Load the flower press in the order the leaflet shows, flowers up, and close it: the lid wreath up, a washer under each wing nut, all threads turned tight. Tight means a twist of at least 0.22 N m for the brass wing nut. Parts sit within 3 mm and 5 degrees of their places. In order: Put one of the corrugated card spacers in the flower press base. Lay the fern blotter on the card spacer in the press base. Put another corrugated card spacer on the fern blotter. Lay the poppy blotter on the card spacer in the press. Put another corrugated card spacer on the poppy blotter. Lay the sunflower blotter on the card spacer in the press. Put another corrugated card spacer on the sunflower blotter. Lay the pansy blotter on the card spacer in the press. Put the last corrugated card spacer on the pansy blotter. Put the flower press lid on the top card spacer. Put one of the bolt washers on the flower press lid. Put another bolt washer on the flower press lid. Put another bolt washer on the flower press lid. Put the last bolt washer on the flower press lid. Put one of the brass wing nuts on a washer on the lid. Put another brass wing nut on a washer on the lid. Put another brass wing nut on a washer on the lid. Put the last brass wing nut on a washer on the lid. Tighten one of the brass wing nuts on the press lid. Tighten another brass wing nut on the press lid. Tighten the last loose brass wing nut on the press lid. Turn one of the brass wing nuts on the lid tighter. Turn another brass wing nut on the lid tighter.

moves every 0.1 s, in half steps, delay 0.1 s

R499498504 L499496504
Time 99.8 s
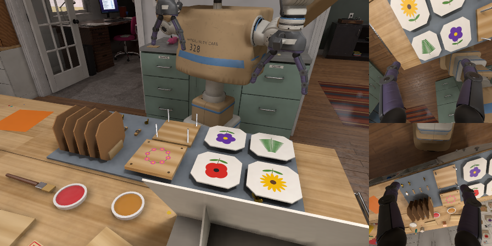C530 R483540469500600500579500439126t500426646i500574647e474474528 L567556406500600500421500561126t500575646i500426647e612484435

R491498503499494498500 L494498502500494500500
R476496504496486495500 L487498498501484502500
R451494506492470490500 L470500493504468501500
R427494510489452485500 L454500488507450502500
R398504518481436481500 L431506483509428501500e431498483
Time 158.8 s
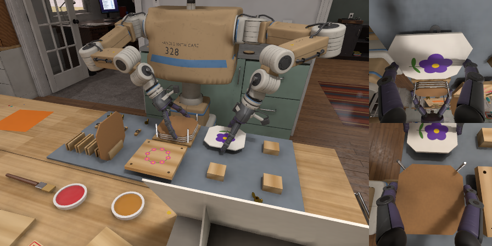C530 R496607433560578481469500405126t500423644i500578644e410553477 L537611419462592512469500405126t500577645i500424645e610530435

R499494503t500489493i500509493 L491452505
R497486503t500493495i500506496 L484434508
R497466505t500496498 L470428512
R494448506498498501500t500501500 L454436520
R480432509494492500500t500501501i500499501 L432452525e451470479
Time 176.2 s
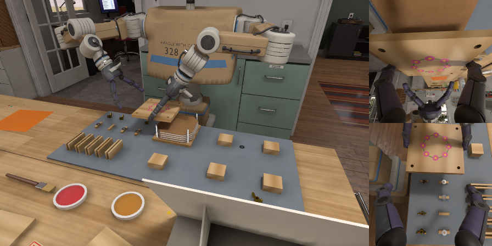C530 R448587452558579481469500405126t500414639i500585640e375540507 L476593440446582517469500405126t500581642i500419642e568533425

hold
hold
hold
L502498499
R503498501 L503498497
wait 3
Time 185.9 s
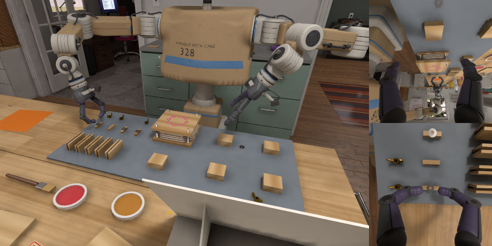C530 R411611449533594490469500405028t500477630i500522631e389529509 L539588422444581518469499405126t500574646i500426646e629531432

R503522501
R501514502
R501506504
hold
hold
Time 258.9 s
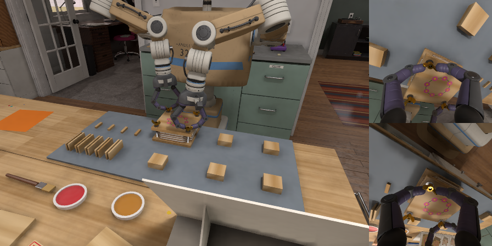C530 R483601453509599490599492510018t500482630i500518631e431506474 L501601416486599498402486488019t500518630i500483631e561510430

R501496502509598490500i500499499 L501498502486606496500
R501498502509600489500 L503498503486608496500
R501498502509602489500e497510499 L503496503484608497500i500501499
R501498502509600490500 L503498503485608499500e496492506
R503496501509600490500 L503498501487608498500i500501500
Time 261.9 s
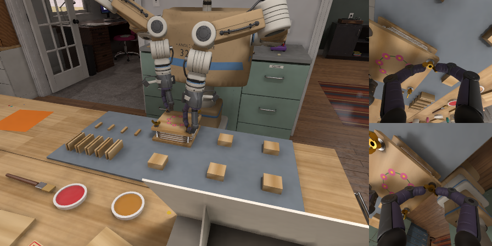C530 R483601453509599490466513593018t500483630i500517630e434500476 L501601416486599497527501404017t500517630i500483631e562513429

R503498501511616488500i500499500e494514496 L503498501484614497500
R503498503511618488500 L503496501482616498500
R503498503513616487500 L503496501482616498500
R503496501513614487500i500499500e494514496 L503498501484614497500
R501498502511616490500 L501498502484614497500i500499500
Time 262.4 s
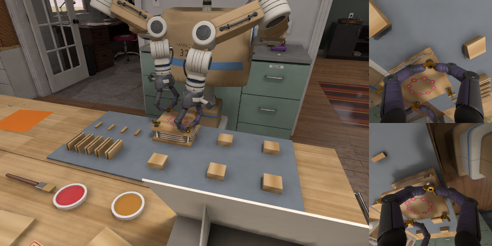C530 R483601453510599489567502575018t500483630i500517631e431504475 L501601416486599497429488430018t500517630i500483631e560507432

R501498502511616490500t500500501 L501496502484614497500e492490509
R503498501511616488500 L503498501484616497500i500500499
R503498501511616488500e493514498 L503498501484614497500e498500501
R501498502511616488500 L503496503484614497500e499504498
R501498502511616488500i500499500 L501498504484614497500e499504498
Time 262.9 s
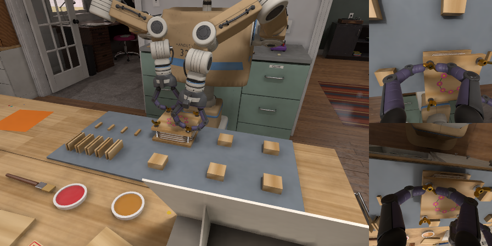C530 R483601453509599490594488468018t500482630i500517631e430508474 L502601416487599497408489538019t500518630i500482631e559504435

R501498502511616488500 L503498503484616497500e497504499
R501498502509592490500 L503498503489592498500i500501500
R503498501504548494500i500499499 L503498501493546498500
Rt500500499 L503498501498512501500
Ri500499499
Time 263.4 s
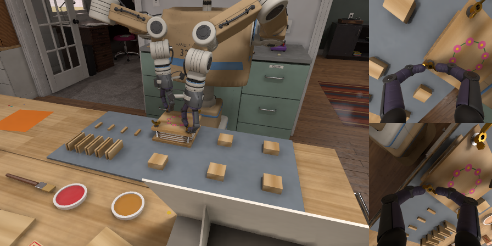C530 R483601453510599490538487408018t500482631i500517631e429510473 L501601416487599497466498594018t500517630i500483630e558503435

Rt500501499 L503498501500500500500
Lt500500499
hold
R501496504497474503500 L503498501503474501500
R501496504492426509500 L501496502510426503500
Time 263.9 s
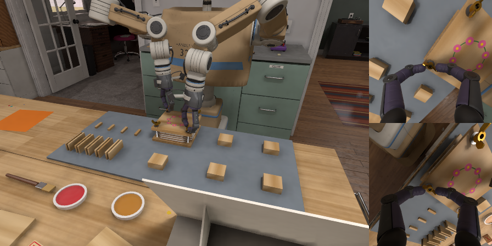C530 R483601453510599490538487408018t500482630i500517630e429511473 L501601416487599497467498594018t500518630i500483630e558503435

R501494502489392512500e506484504 L501494502514392504500
R501492502489380512500i500501500 L501492502516378505500t500500501
R501486502487380513500 L501488502516380505500
R501482502487376513500 L501482502518378502500
R501482502488378515500e507474508 L501482504518378502500
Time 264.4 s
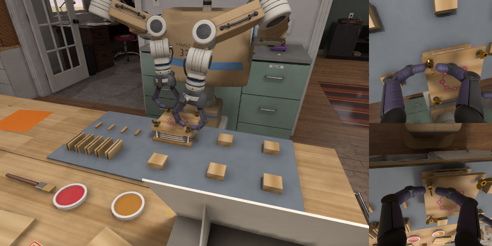C530 R483600453510599489596488474017t500483630i500517630e429507474 L501600416486599497406488532018t500518630i500483630e561508431

R501484502490380514500e509474508 L501484504516380503500
R503488501489378512500e506480506 L503488501516378503500
R503492501489380512500e504486505 L503494501516380503500
R501496502487378513500e506488504 L501496502516378503500e498518494
R501496502487378513500 L501496502516378503500e496510499
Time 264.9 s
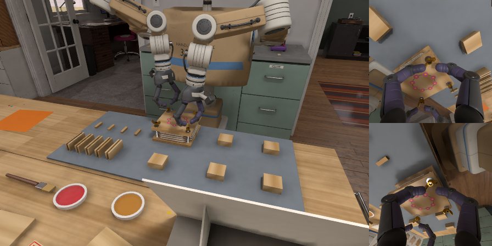C530 R483597453510599490566501575018t500483630i500517630e431501476 L502597416486599497431488428018t500518630i500483630e563513429

R501498502487380513500 L501498504516380503500e496502501
R501498502487378513500 L501500504518378504500e496500501
R501500502487378513500 L501500502516380505500
R501504502487378513500 L501504502516378503500e496508499
R501510502487378513500 L503510501518378502500e496510499
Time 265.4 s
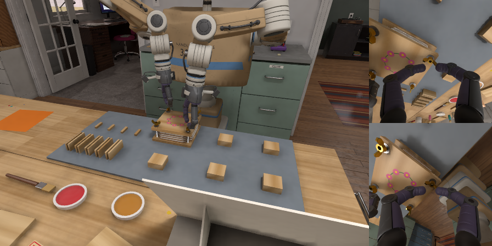C530 R483597453509599490461513591018t500483630i500517630e433497477 L501597416486599497534502406018t500518630i500483630e562515428

R501514502487380513500 L501514502516380505500e497510499
R501514502 L501514502
R503510501501522497500 L503510501497520499500
R501506502509590490500e493516492 L501504504489590498500
R501500502511614488500 L501500502484612497500
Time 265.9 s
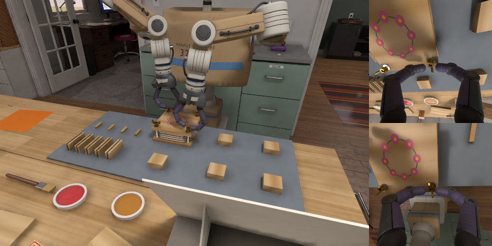C530 R483601453509599490414513549018t500483630i500517630e435498476 L501601416486599497584510446018t500518630i500483630e562516428

R501498504511616488500 L503498501484614497500
R501498504511616488500 L503498503484616497500
R501498502511618488500e492514496 L501496502484616497500
R501498502511614488500 L501496502484614497500
R501498502511614488500t500500501i500499501 L503498503484614497500
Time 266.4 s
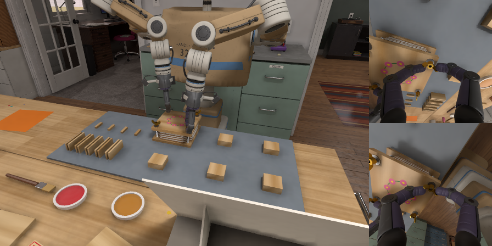C530 R483601453510599490502510599018t500483630i500518630e433502475 L501601416487599497495497400018t500518630i500483630e561511431

R501498502513614487500e494516496 L503498501484612497500
R501498502513616487500t500499500 L503498501484612497500t500499499
R503498501513618487500i500499500 L503498501484616497500
R503498501511616490500e496514495 L501496502484616497500e494490508
R501498502511614490500i500499499 L501496502485612499500i500500501e498500501
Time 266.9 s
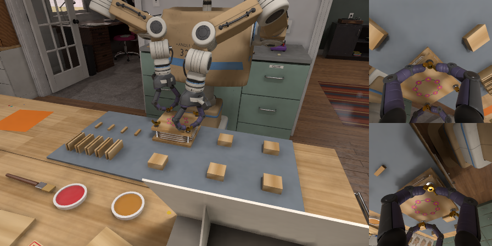C530 R483601453510599490583497556018t500482630i500517631e430506474 L501601416487599497417487446018t500518630i500483630e559505434

R501498502511616488500 L503498501485614499500e501504497
R501498502511614488500t500501500 L503498501484614497500e498502501
R501498502511618488500 L503498501484616497500e496502501
R501498502511616488500 L501496502484614497500e497504499
R503498501506564494500 L501496502491564499500e503516490
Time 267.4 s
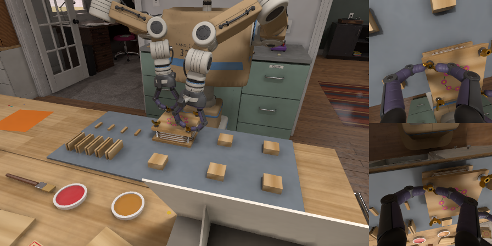C530 R483601453509599490583486446019t500482630i500517631e429509473 L501601416487599497418490556019t500518630i500483631e559504435

R503496501497470503500i500498499 L501498502503472501500t500499500i500501499
R503494501491404510500 L503496501512404504500
R501492502489384512500i500500499e504482505 L503492503516382503500
R501488502487378513500i500501500e504478507 L503488503518378502500t500501500
R501482502487376513500e505474509 L501482502516378503500
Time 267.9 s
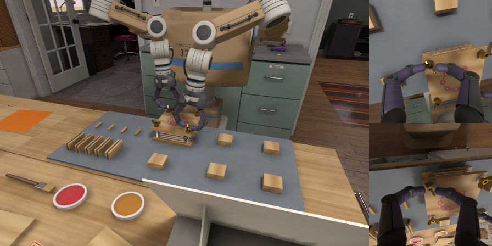C530 R483601453510599490594488469017t500483630i500516630e430508474 L502601416486599497406488532017t500517630i500483631e561509431

R501482502487378513500e505476509 L501482502516378503500
R501484502487380513500 L501484502516378503500e501514496
R501488502489378512500 L501488504516378505500e501514496
R501492502490380514500 L501492502516382503500
R503494501487378513500 L501496502518378504500e498520494
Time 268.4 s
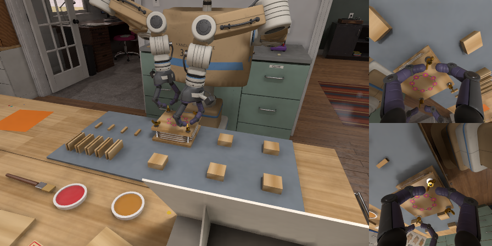C530 R483597453510599490569501572018t500483630i500517630e431502476 L501597416486599497431488429018t500518630i500483631e562512429

R501496502487380513500 L501498504516380503500e497508499
R501498504487380513500 L501498504516380503500e496500501
R501498504487380513500 L503498501516380503500e496502501
R501500502487380513500 L503502501518380504500e496502501
R501504502489380512500 L501506502518380504500
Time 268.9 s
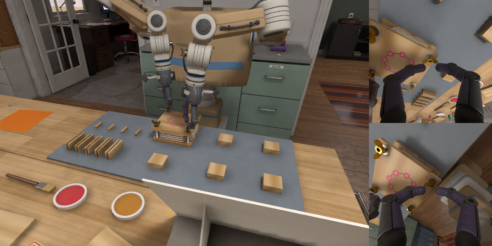C530 R483597453509599490465513593018t500483630i500517630e433498477 L501597416486599497534501406018t500518630i500483631e562514429

R501510502487378513500 L501508502516378505500e497514497
R503514501487378513500 L501514504516378503500
R501514502 L501514504
R501510502501522497500e501510496 L501510502497522499500
R501506502508590491500e492514494 L503504501487590498500
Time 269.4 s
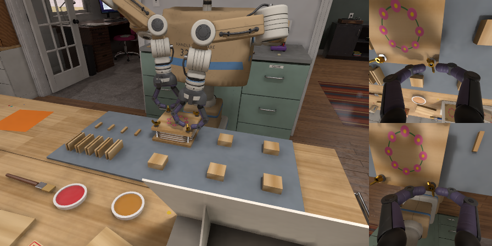C530 R483600453509599490403511521018t500483630i500517630e436497477 L501600416487599497596512477018t500518630i500483631e562519428

R501500502511614488500 L501500504484614497500
R501498502513618487500 L501498504484616497500
R501498502511616488500e492514496 L501498502484614497500
R501498502511618488500 L501498502484616497500
R501498502511616488500 L501496502484614497500t500499500
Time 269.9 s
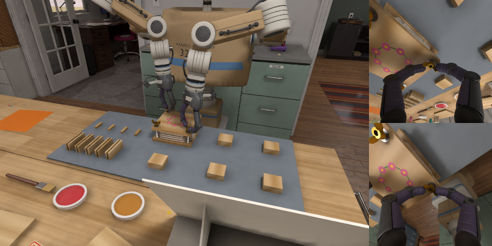C530 R483601453510599490462513592018t500483630i500517630e433501475 L501601416486599497538502407018t500518630i500483631e562514429

R501498502513616487500e494514496 L503496501484616497500
R501498502513616487500 L503496501484614497500t500499500
R503498501511614490500i500499500 L501498502484612497500
R503498501511616490500 L501498502484614497500e487476517
R503498503511616488500 L503496501484616497500
